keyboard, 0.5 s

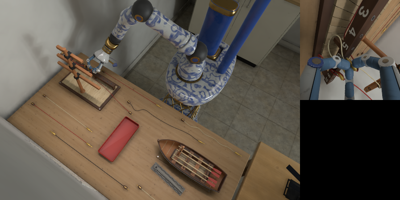R -294 1073 760, -60 62 -51, -39 -78 -50, 5, tips 0 -9 129, 11 7 131, -10 4 132. Base. Camera 1152, 5 88 47, 100 -6 0

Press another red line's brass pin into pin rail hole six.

> r1 z6 thumb 0 -3 0 index 1 1 0 middle -3 2 0
